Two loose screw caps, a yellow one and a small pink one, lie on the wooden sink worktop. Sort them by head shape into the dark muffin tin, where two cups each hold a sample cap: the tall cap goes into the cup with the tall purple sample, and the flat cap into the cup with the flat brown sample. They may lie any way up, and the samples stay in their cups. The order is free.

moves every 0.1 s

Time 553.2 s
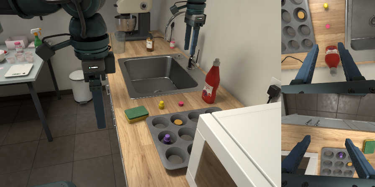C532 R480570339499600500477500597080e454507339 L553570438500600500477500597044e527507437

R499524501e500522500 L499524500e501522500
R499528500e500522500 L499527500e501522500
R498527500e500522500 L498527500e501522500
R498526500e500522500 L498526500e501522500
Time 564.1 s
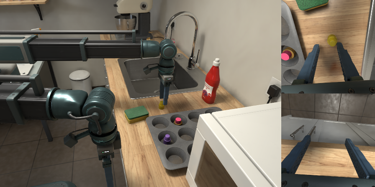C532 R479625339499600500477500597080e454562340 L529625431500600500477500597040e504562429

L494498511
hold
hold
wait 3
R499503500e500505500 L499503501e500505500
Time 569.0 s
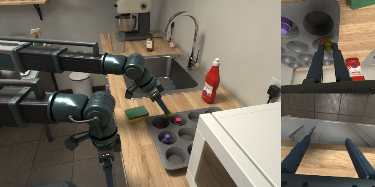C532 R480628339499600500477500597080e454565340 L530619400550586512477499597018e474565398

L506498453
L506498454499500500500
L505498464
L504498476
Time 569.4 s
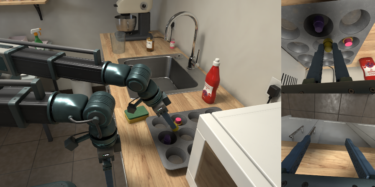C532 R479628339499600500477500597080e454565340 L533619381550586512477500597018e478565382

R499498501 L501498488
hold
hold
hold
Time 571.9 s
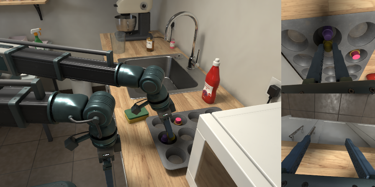C532 R479628339499600500477500597080e454565340 L530625377529596507477500597018e488565381

L498501501499500505500
L498501501498500505500
L499501501498500505500
L500500500499500504500
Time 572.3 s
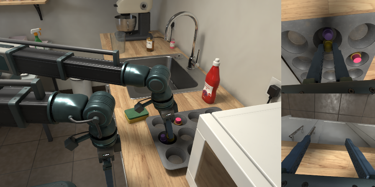C532 R479628339499600500477500597080e454565340 L530626377522597505477500597018e492565382

L500500500500500503500
L499499501500500502500
hold
hold
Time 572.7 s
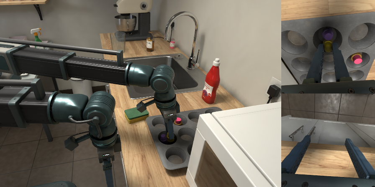C532 R479628339499600500477500597080e454565340 L530627377518598505477500597018e494565382

hold
L499498500500500500540
L499498500500500500540
L499498500500500500540
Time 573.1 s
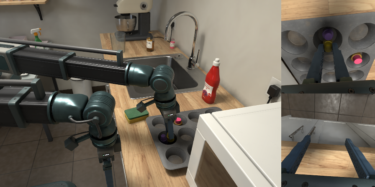C532 R479628339499600500477500597080e454565340 L530627377518598505477500597018e494565382

L499498501500500500540
L499498501500500500540
L499498501500500500540
L499498500500500500530
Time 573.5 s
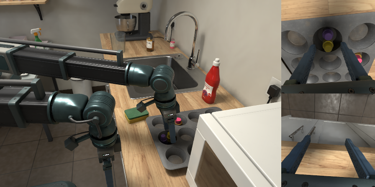C532 R479628339499600500477500597080e454565340 L530627377518598505477500597057e494565382

hold
hold
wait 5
L498498501
hold
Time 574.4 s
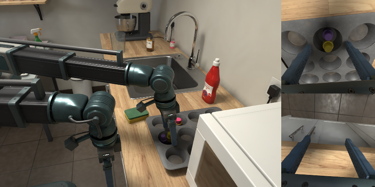C532 R479628339499600500477500597080e454565340 L530627377518598505477500597080e494565382

L498498501
hold
L499498501
hold
R499495500e500497500 L499495501e500497501
R499489500e500490500 L499489500e500490501
R499481501e500484500 L499481500e500484501
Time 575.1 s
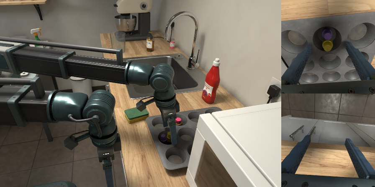C532 R480626339499600500477500597080e454563339 L530625378518598505477500597080e494563382

R499474501e500479500 L499474500e498479500
R499469501e500478500 L499469501e497478500
R499469500e500478500 L498469501e497478501
R499471500e500478500 L498471501e499478501
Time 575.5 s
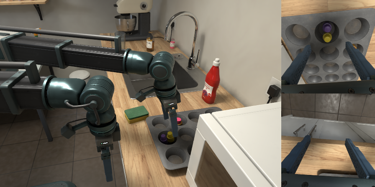C532 R480616339499600500477500597080e454553340 L530615378519598505477500597080e493553382

R499471500e500479500 L499471500e500479501
R499472501e500478500 L499472500e501478501
R499476501e500478500 L499476500e502478501
R498484501e500486500 L499485501e502486501
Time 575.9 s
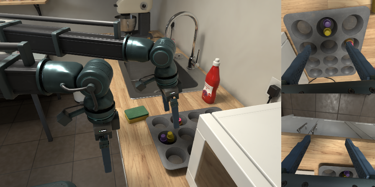C532 R480606339499600500477500597080e454543340 L530605377518598505477500597080e494543382

hold
R499500500
L499499500
hold
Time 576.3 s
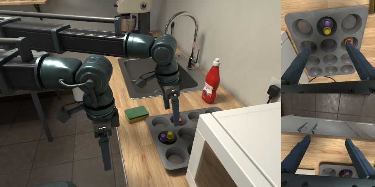C532 R480605339499600500477500597080e454542340 L530604378518598505477500597080e494542382

hold
hold
hold
hold
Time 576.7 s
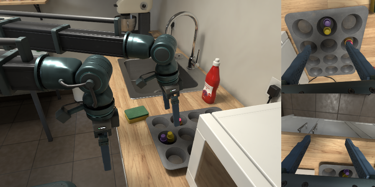C532 R479605339499600500477500597080e454542339 L530604377518598505477500597080e494542382

hold
hold
hold
hold
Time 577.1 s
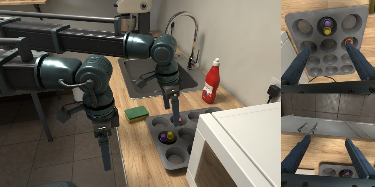C532 R479605339499600500477500597080e454542339 L530604377518598505477500597080e494542382

done
